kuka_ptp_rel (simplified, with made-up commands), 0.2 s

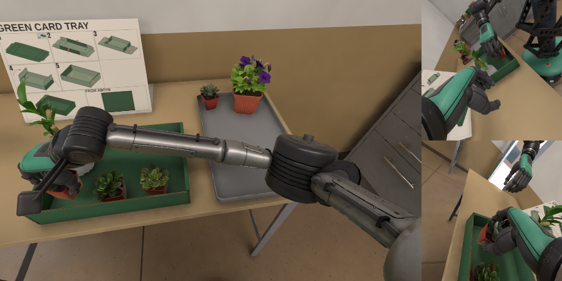R joints 67 1 -75 93 46 -57 17, 404 255 900, 7 18 -98, 35 91 20, 47, tips 15 15 125, 21 77 125, 4 78 125, -13 79 122, -27 75 109. L joints 70 61 -38 53 105 -111 -96, 483 472 963, 0 -7 -100, 2 100 -7, 37, tips 15 -21 124, 21 -73 126, 4 -73 125, -12 -73 121, -27 -75 109. Torso joints 233. Base. Head -10 40. Camera 143 -14 1282, 66 -13 -74, -17 -98 2

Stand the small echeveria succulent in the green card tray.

R: PTP_REL {A1 -2.37, A2 -0.41, A3 -1.74, A4 -2.43, A5 -2.05, A6 3.06, A7 -0.70}
R: GRIP(32.3)
R: SET_middle({middle_x 0.9, middle_y -0.9, middle_z -0.6})
L: PTP_REL {A1 0.03, A2 -0.03, A3 -0.01, A4 -0.12, A5 -0.03, A6 -0.03, A7 -0.09}
